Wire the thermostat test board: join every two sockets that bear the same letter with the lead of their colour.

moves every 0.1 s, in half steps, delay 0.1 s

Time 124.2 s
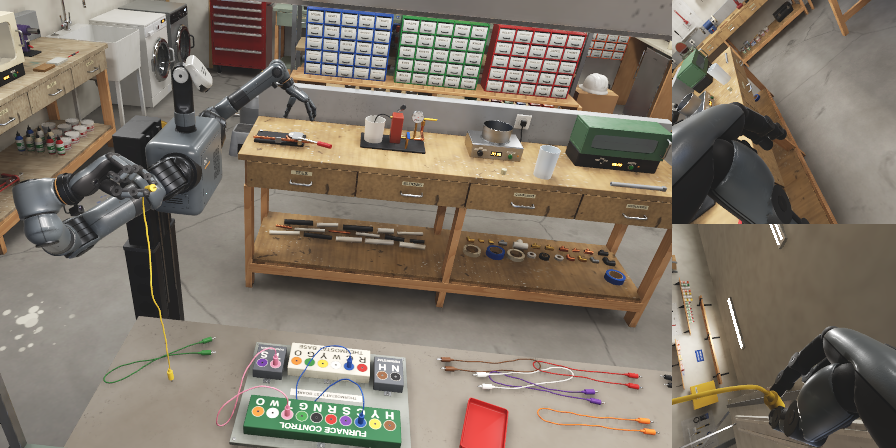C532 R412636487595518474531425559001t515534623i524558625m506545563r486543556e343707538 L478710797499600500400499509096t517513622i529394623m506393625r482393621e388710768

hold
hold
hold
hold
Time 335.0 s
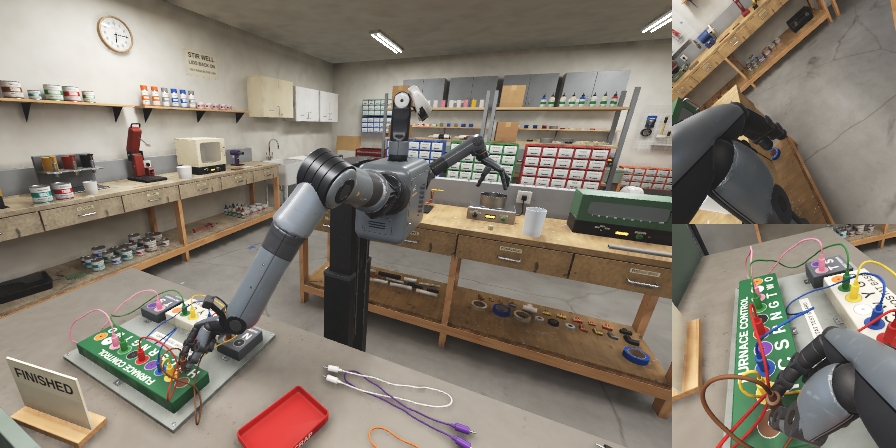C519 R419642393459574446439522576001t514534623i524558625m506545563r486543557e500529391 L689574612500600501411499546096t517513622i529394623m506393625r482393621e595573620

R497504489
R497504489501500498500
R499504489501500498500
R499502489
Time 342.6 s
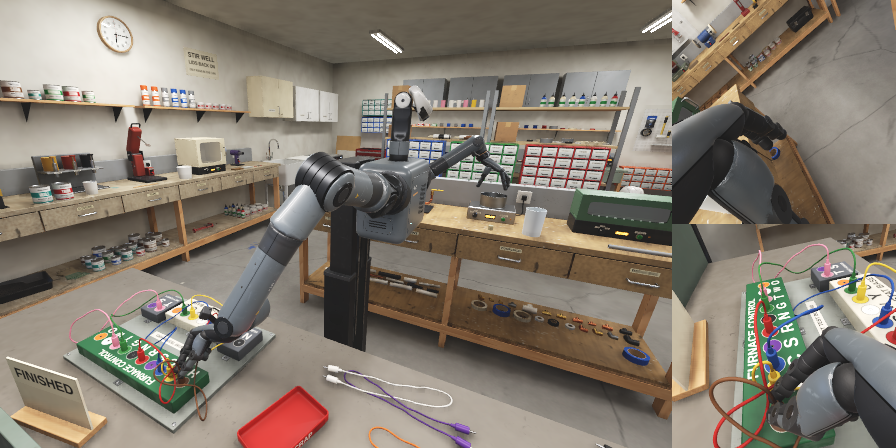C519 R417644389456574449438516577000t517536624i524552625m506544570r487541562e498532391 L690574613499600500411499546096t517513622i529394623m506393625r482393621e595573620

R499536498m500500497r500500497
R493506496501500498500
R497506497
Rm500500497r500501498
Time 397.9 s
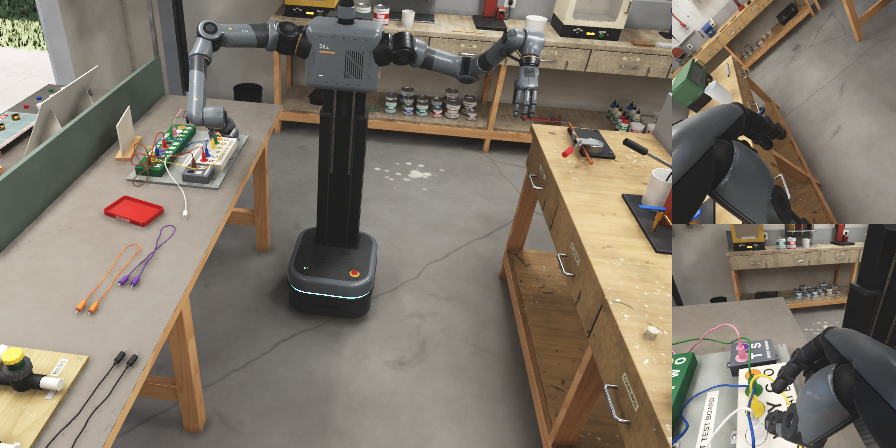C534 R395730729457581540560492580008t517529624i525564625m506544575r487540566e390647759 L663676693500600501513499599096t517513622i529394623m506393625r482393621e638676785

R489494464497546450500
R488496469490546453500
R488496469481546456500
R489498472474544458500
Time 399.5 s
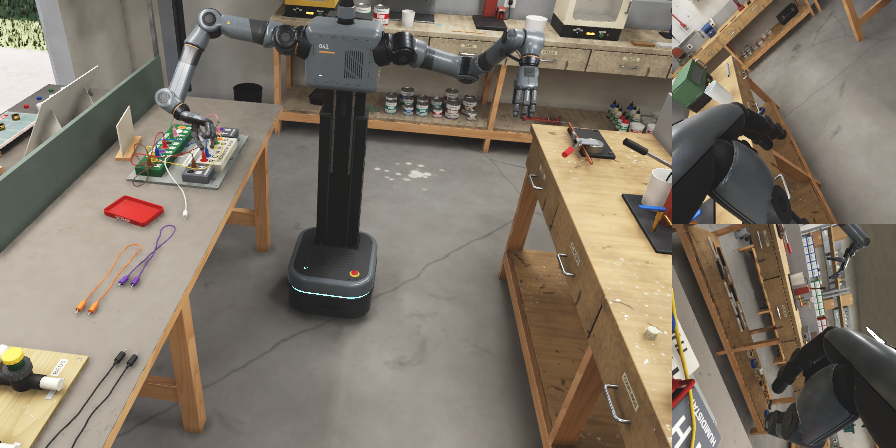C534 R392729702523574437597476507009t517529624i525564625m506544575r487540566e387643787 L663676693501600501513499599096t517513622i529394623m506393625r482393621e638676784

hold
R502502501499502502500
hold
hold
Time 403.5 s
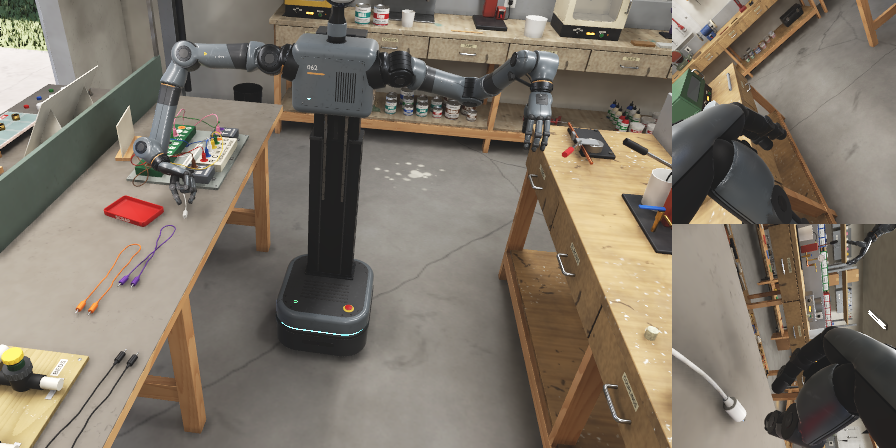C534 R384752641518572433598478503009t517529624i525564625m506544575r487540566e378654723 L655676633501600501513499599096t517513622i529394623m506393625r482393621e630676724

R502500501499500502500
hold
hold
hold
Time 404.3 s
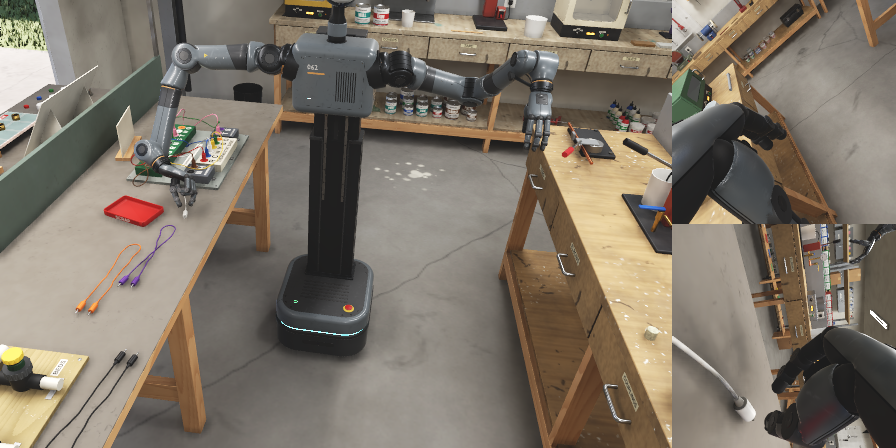C534 R384752641517572432598479503009t517529624i525564625m506544575r487540566e378656723 L655676633501600501513499599096t517513622i529394623m506393625r482393621e630676724

hold
hold
R498502499
R500506497
R501510496500502500500
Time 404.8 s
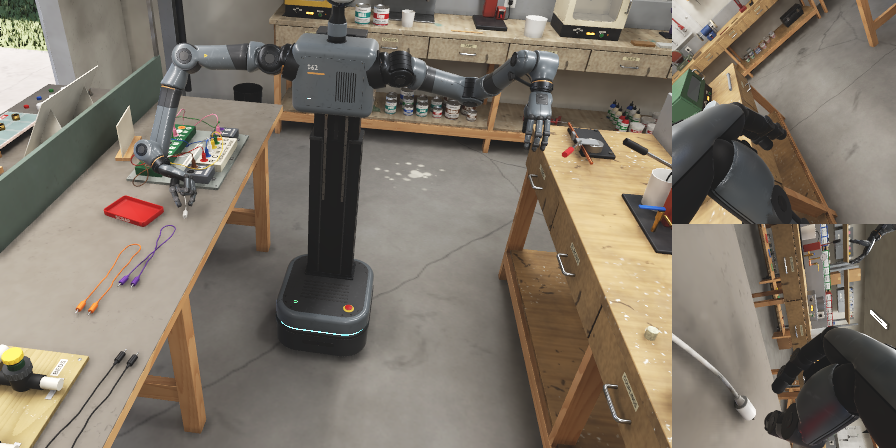C534 R384753641517572432598479503009t517529624i525564625m506544575r487540566e378656723 L655676633501600501513499599096t517513622i529394623m506393625r482393621e630676724

R501512496
R501510496500504500500
R502510497
R502510497502502501500
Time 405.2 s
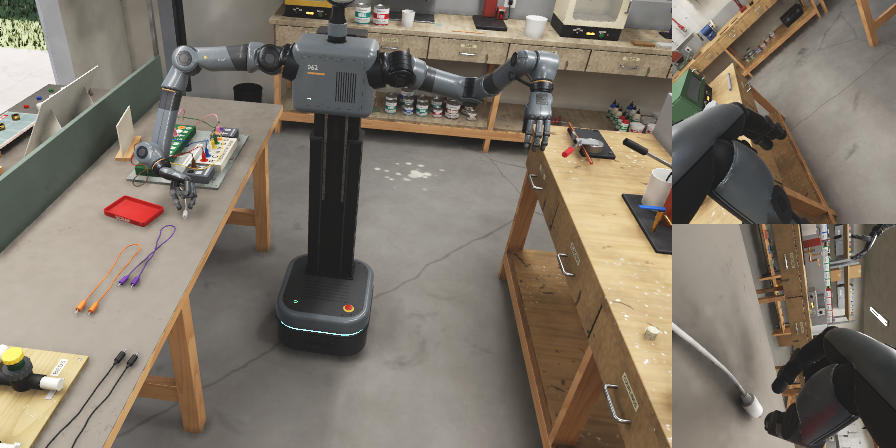C534 R384755640516572432598479501009t517529624i525564625m506544575r487540566e378658722 L655676633501600501513499599096t517513622i529394623m506393625r482393621e630676724

R501510496502502501500
R500510497500502500500
R501512498
R500512500
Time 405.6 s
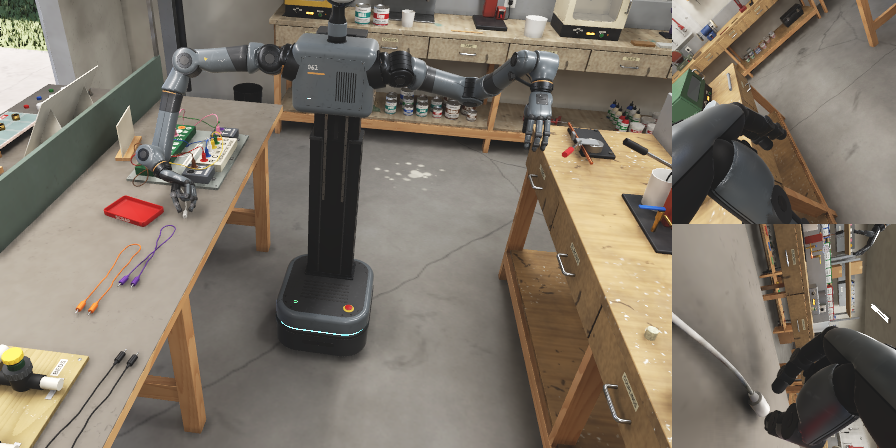C534 R384757640515572432598479500009t517529624i525564625m506544575r487540566e378660722 L655676633500600501513499599096t517513622i529394623m506393625r482393621e630676724

R500512500
R500512500
R500512500
R500510500
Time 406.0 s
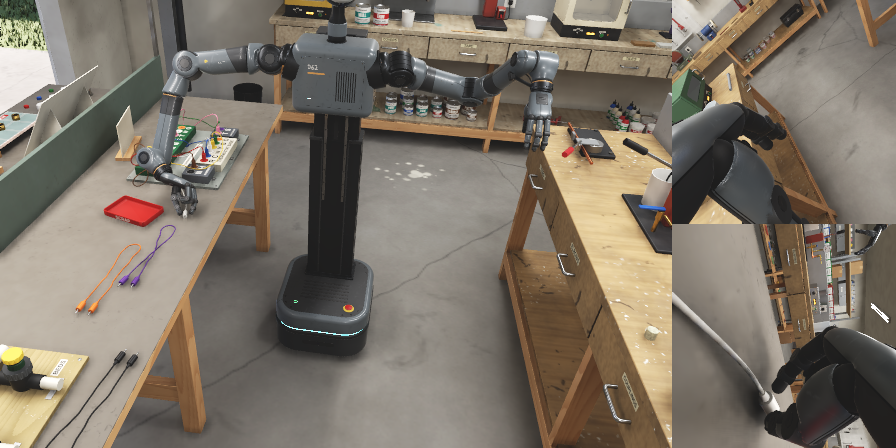C534 R384760639515572432598479500009t517529624i525564625m506544575r487540566e378662721 L655676633500600501513499599096t517513622i529394623m506393625r482393621e630676724

R500510500
R500500500
Rt502499500
Rt502499500
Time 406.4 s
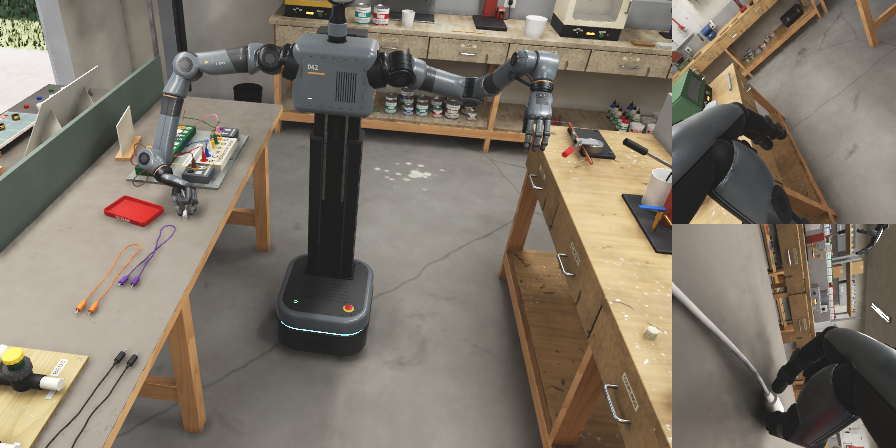C534 R384761640515572432598480500008t516529624i525564625m506544575r487540566e378663721 L655676633500600501513499599096t517513622i529394623m506393625r482393621e630676724

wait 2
R500500500t501499500
R500502500t501503500i500497500
R500508500t500505500i499496500
R500514500i499495500
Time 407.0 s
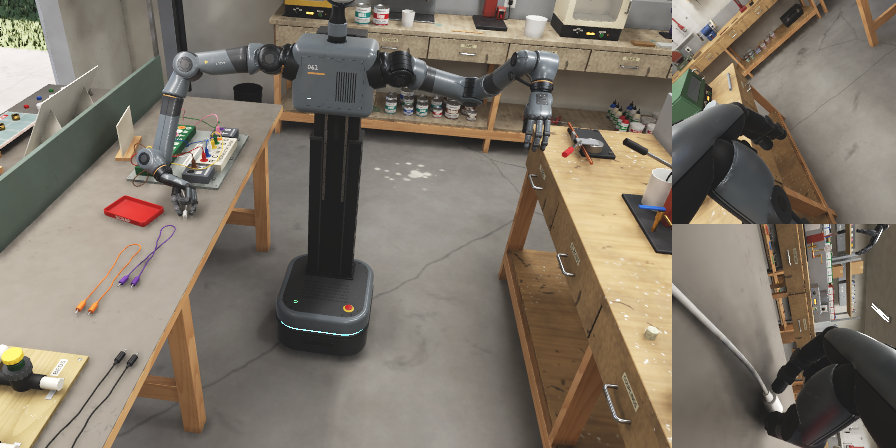C534 R384761639515572432598479500008t517529623i525564625m506544575r487540566e378663721 L655676633500600501513499599096t517513622i529394623m506393625r482393621e630676724

R500514500t501504500i500495500
R500514500t502504500i500495500
Rt502501499i500498499
Rt502508498i500492497m500500499r500500499
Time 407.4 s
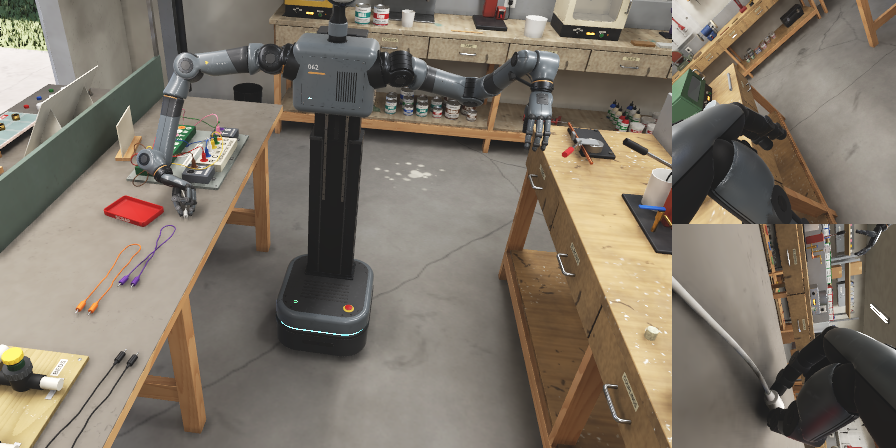C534 R384761640515571432598479500002t516533624i525560625m506544575r487540566e378664721 L656676634500600500513500599096t517513622i529394623m506393625r482393621e630676724

Rt503515495i499486494m500500497r500500497
R498508499t503518494i499482493
R497484500m500500497r500500497
R494456508503504500500m500500497r500500497
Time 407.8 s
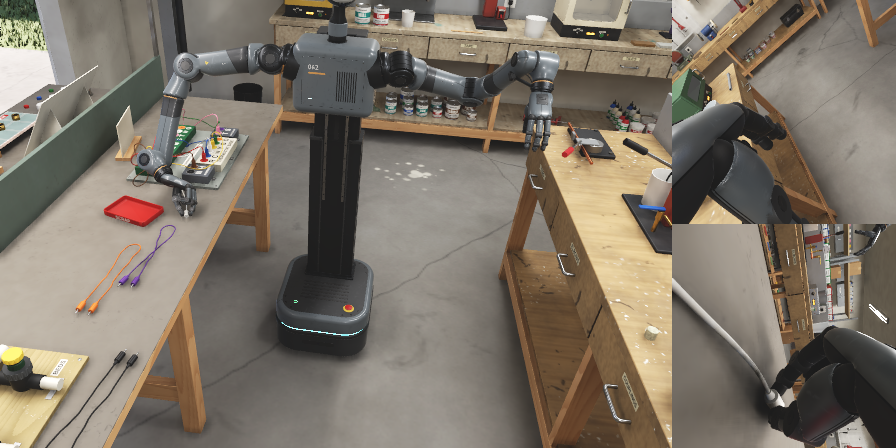C534 R384761640516572432598479500000t515535623i525559625m506544572r487540564e378664721 L655676634500600501513499599096t517513622i529394623m506393625r482393621e630676724

R488424533509518492500t504513496i499486494m500500497
R484410565516532485500t503507498i499491497m500500497r500500497
R477418590521544478500t504507498i500492497m500500497
R474434602522550474500t504509498i499490497m500500497r500501497
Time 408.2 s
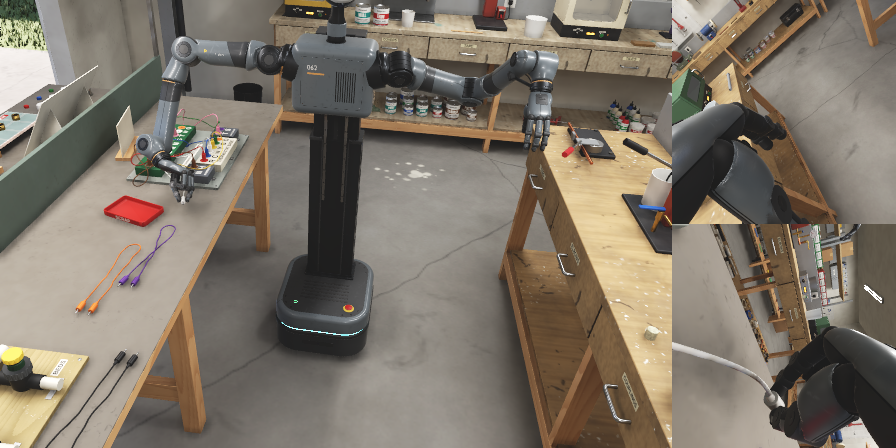C534 R382748647511576436596474486000t514535623i525558625m506544569r487540561e378648728 L655676633501600501513499599096t517513622i529394623m506393625r482393621e630676724

R468450606522552471500t504511497i499488496m500500497
R465460604523552470500t503513496i499487495m500500497r500501498
R466464607521554468500t503515495i499485494m500501498r500501498
R467462608520554467500t504517494i499484493m500501498
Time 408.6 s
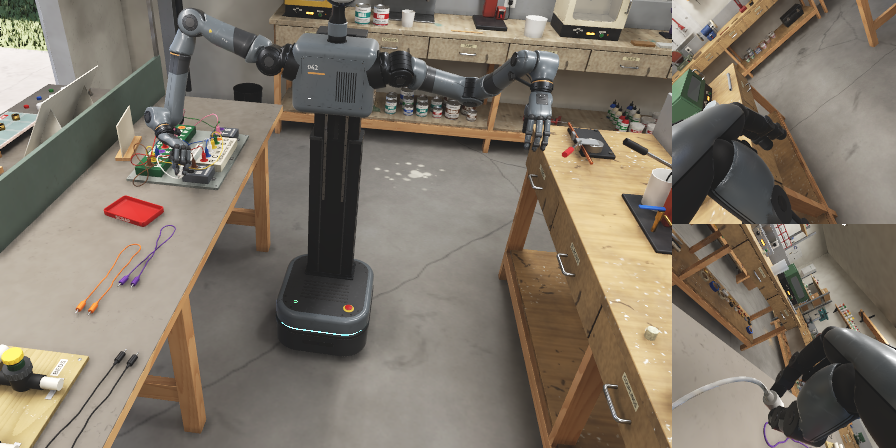C534 R375736669505584447576462447000t515534623i524558625m506544565r487541558e384627735 L655676633501600501513499599096t517513622i529394623m506393625r482393621e630676724

R467464608518552469500r500501499
R466468607517552468500t505518494i499483492e523464510
R466474607515552466500e516476509
R466480607513552465500
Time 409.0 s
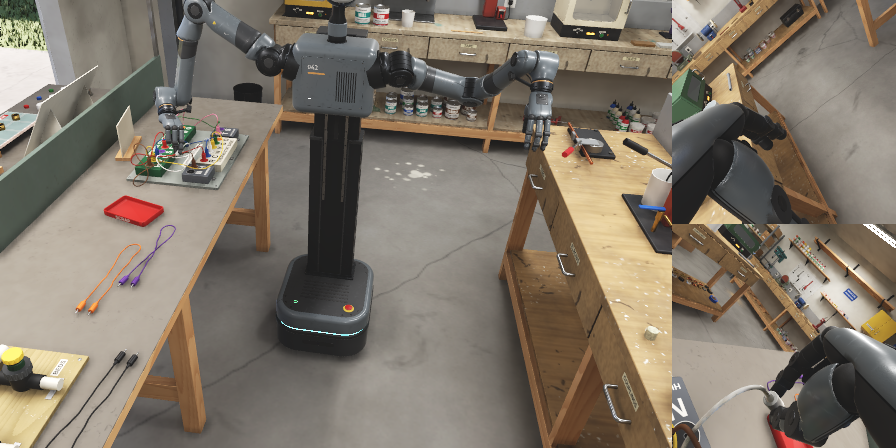C534 R368729693507590457538458418000t514535623i524558625m506545563r486543556e390617737 L655676633500600501513499599096t517513622i529394623m506393625r482393621e630676724

R464484608513552465500
R466488609511552466500
R466492609509552464500
R467496608507552463500
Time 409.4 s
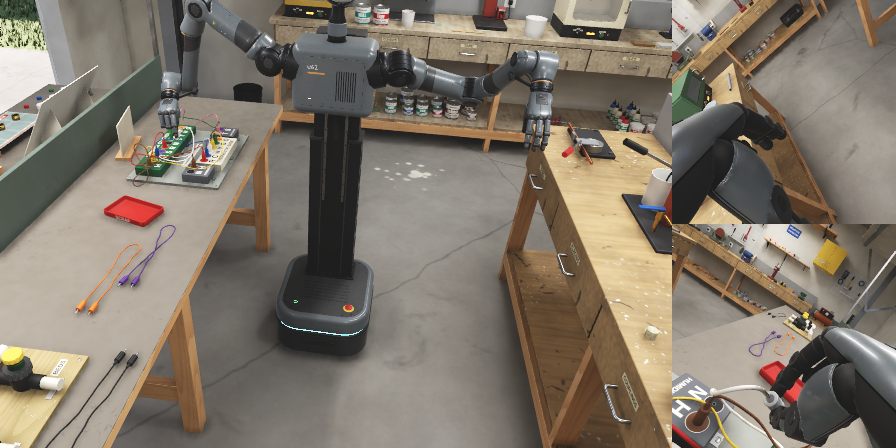C534 R361725716515591461493462408000t514535623i524558624m506545563r486543556e391615737 L655676633500600501513499599096t517513622i529394623m506393625r482393621e630675724

R464498608506552465500
R466498609505552464500
R466498609503552462500
R466498609502552464500
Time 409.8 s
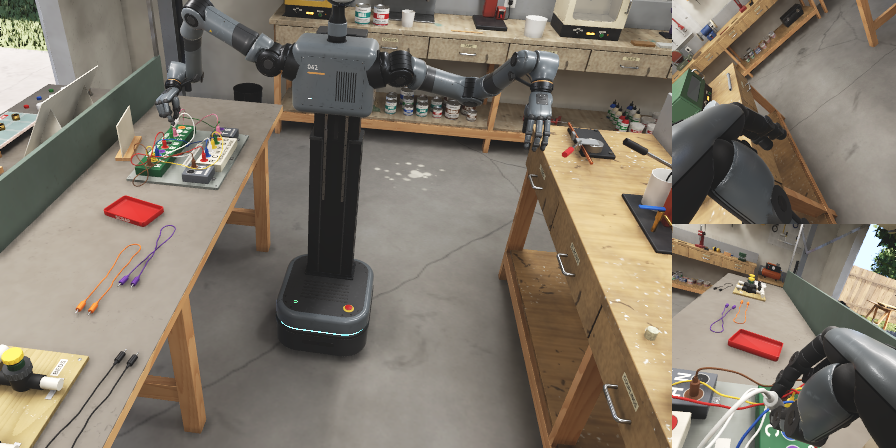C534 R353724740524587458449474418000t514535623i524558624m506545563r486543556e387622738 L655676633500600501513499599096t517513622i529394623m506393625r482393621e630675724

R466500609500552463500
R467502608497552463500
R467504608497552463500
R469508609496550465500e496574542
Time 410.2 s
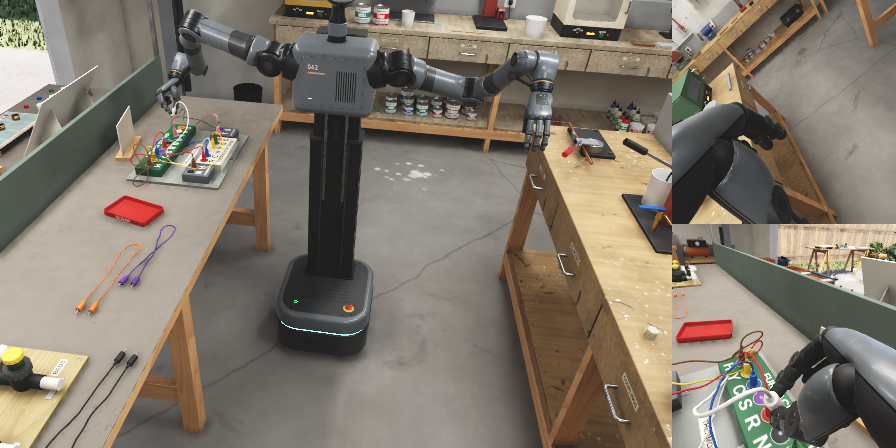C534 R346723763529580447417494445000t514535623i524558624m506545563r486543556e382636741 L655676633500600501513499599096t517513622i529394623m506393625r482393621e630675724

R471524603495548466500e505578561
R475544594494544471500
R485568554496528482500
R494580518
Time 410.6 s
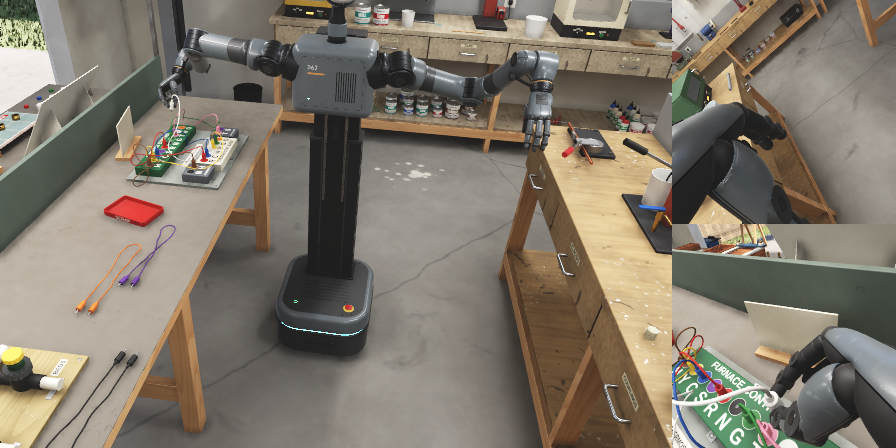C534 R340727785527570434404516477000t514535623i524558624m506545563r486543556e382654753 L655676633500600501513499599096t517513622i529394623m506393625r482393621e630676724

R497572500
R500552497
R501526498
Rt506512497i499488496
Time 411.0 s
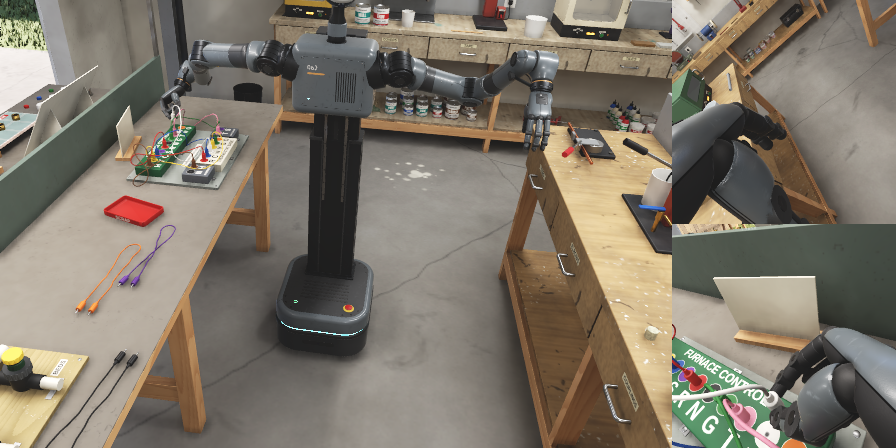C534 R339741788526569433404518481000t514535623i524558624m506545563r486543556e385664758 L655676633501600501513499599096t517513622i529394623m506393625r482393621e630676724

Rt505507499i499492498
Rt505508498
hold
hold
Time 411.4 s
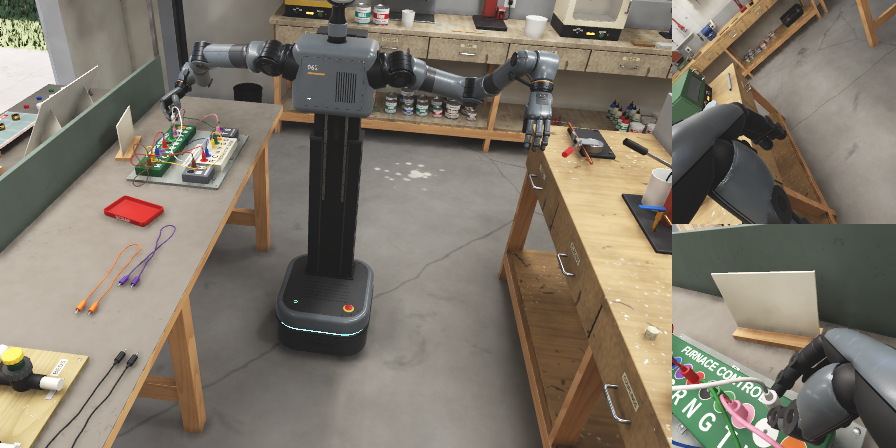C534 R339742788526569433403518481001t516534624i525558625m506545563r486543556e385665758 L655676633500600501513499599096t517513622i529394623m506393625r482393621e630676724

hold
R500500500
hold
R502502497500500497500
R506504495t501508498
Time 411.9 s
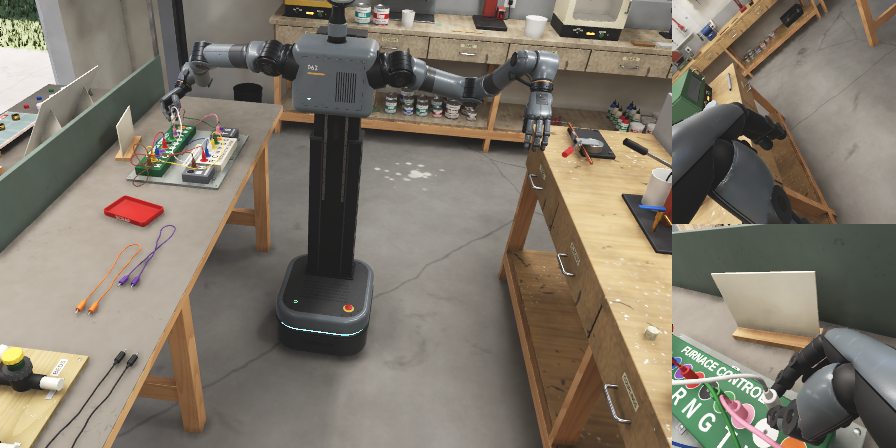C534 R339742788526570433403518481001t517534624i525559625m506545563r486543556e385665758 L655676633500600501513499599096t517513622i529394623m506393625r482393621e630676724

R508504496
R508504496501500498500
R508504493
R508504493500500497500
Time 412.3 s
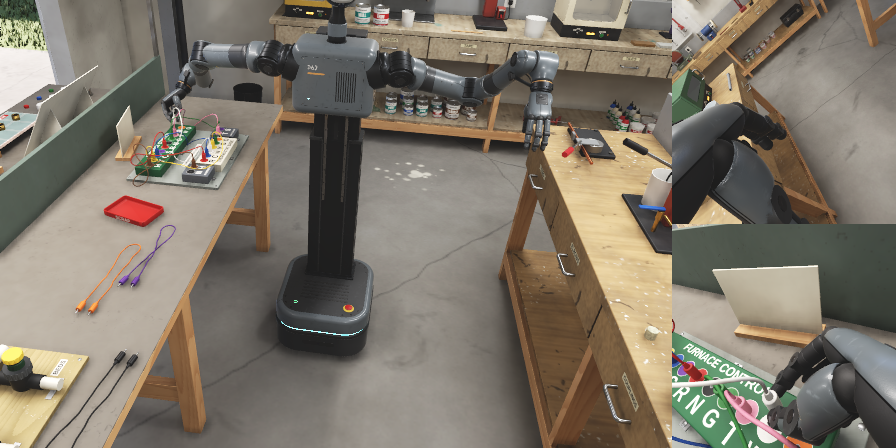C534 R341743787527569433404519481001t516534624i524558625m506545563r486543556e385664757 L655676633501600501513499599096t517513622i529394623m506393625r482393621e630676724

R506504495t502510498i499491497
R508506496500500497500
R508506496
R506504495500500497500
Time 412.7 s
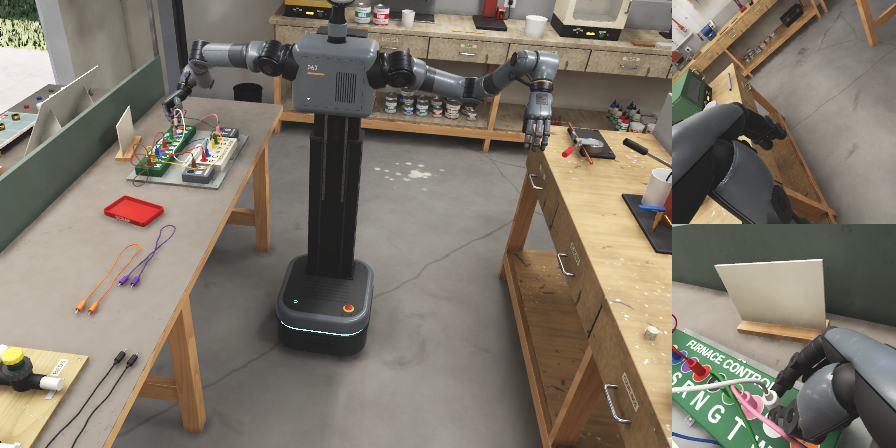C534 R342744785528568433404521481001t516534624i525558625m506545563r486543556e384663756 L655676633501600501513499599096t517513622i529394623m506393625r482393621e630676724

R508504493
R508504496t502510497i499489496
R504506498
R501508498
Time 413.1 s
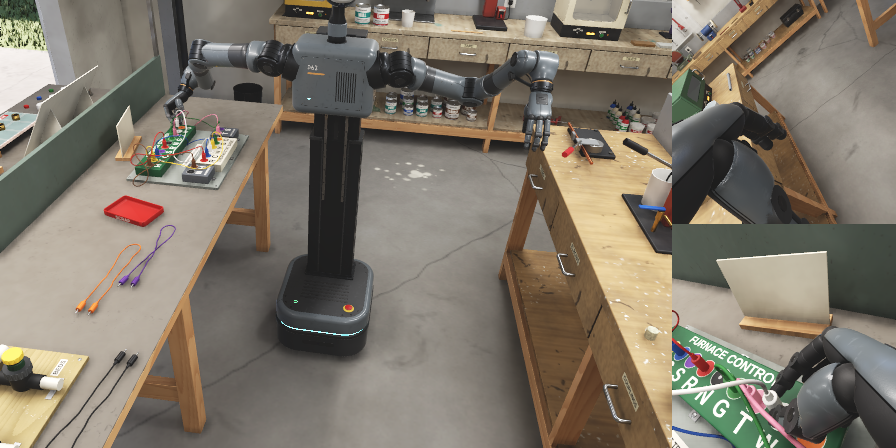C534 R344745784529568433404522481001t515535624i525558625m506545563r486543556e384663755 L655676633501600501513499599096t517513622i529394623m506393625r482393621e630676724

R500508500
R500506500
R500506500
R500506500
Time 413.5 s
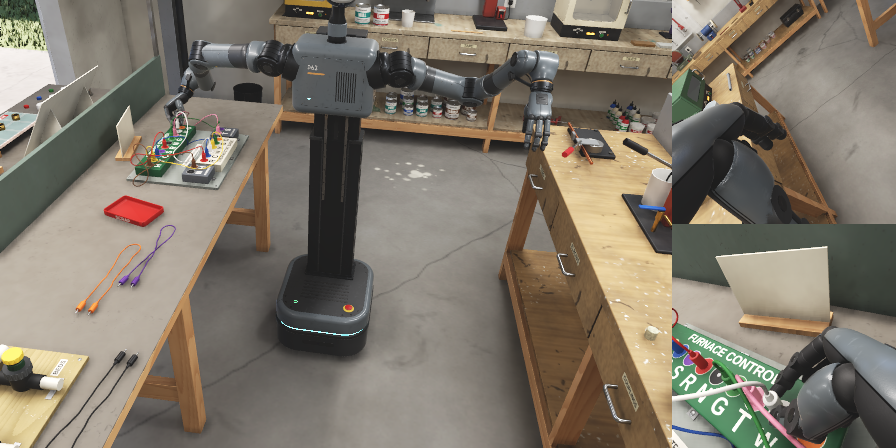C534 R344747784529568433404522481000t515535624i525558625m506545563r486543556e384664756 L655676633500600501513499599096t517513622i529394623m506393625r482393621e630676724

R500506500
R500508500t503511497i499489496
R500500500t503513496i499487495
Rt503514496i499486495
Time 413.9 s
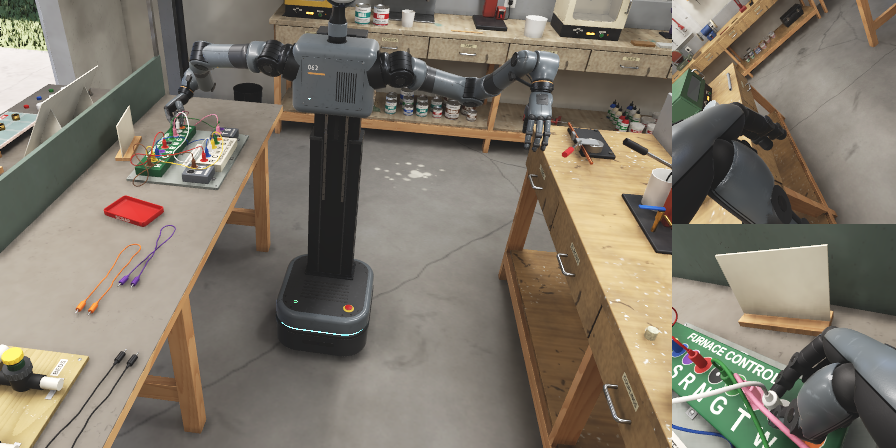C534 R344748784529568433404522481000t515534624i524558625m506545563r486543556e384664756 L655676633500600501513499599096t517513622i529394623m506393625r482393621e630676724

hold
hold
hold
hold
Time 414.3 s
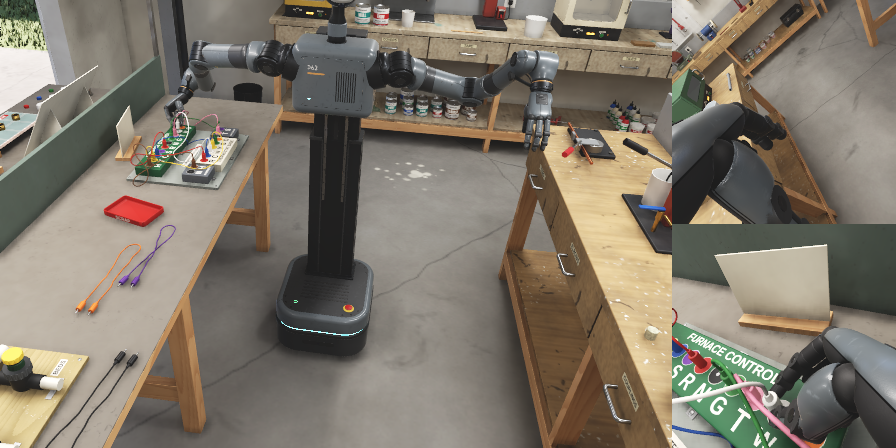C534 R344747784529568433404522481000t515534624i524557625m506545563r486543556e384664756 L655676633500600501513499599096t517513622i529394623m506393625r482393621e630676724

Rt503510497i499490496
hold
hold
Ri499490497
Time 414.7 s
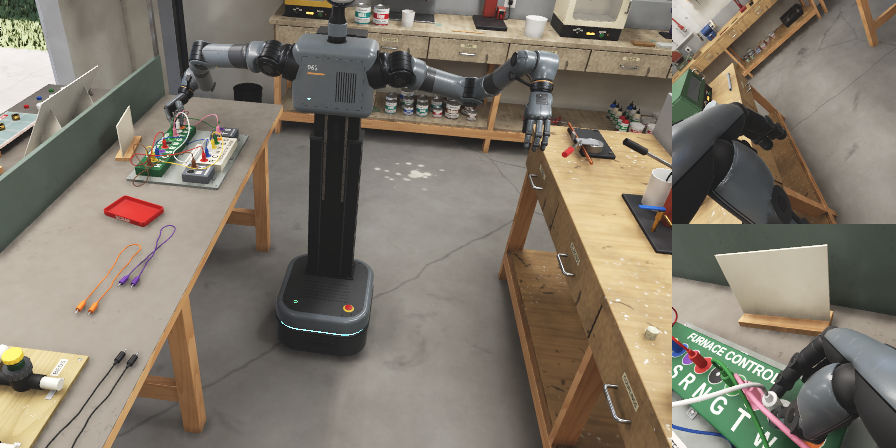C534 R344747784529568433404522481001t515534624i524557625m506545563r486543556e384664756 L655676633500600501513499599096t517513622i529394623m506393625r482393621e630676724

R500502500
R500504500
R500506500
R500506500t503512497i499489496
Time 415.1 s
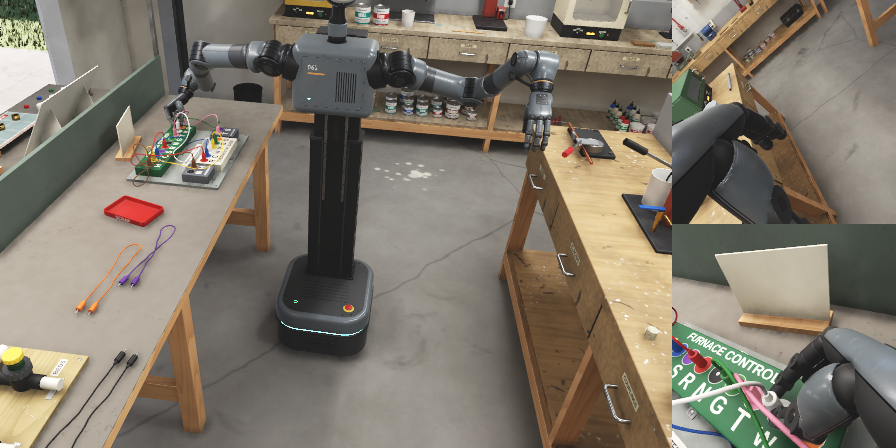C534 R344748784529568433404522481000t515534624i524558626m506545563r486543556e384664756 L655676633500600501513499599096t517513622i529394623m506393625r482393621e630676724

R498506499t503511497i499490496
R498506499t503512497i499488496
R500506497t503514496i499487495
R501508498t503516495i499485494
